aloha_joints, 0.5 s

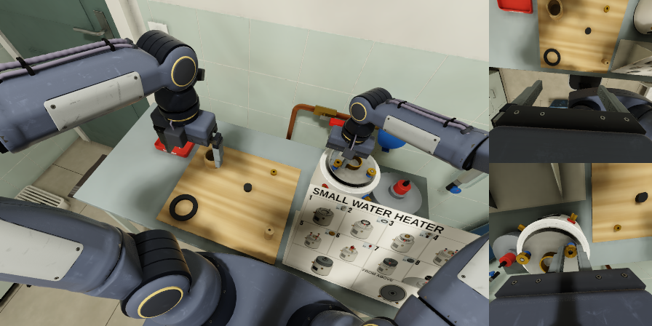R joints 14 55 47 85 -59 74 -128, 525 -102 210, 0 0 -100, 5 100 0, 23. L joints -37 -10 -22 116 -23 80 21, 301 238 383, 0 0 -100, 0 -100 0, 110. Torso joints 589. Base. Head 20 56. Camera 40 25 812, 53 19 -83, 34 -94 0
[-0.653, -0.176, -0.385, 2.025, -0.409, 1.396, 0.372, 1.00, 0.245, 0.960, 0.815, 1.482, -1.023, 1.289, -2.236, 0.21, 0.589, 0.000, 0.000, 0.000, 0.345, 0.971]

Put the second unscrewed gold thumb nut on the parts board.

[-0.653, -0.177, -0.385, 2.026, -0.409, 1.396, 0.372, 1.00, 0.207, 0.911, 0.808, 1.455, -0.970, 1.333, -2.111, 0.10, 0.590, 0.000, 0.000, 0.000, 0.343, 0.970]
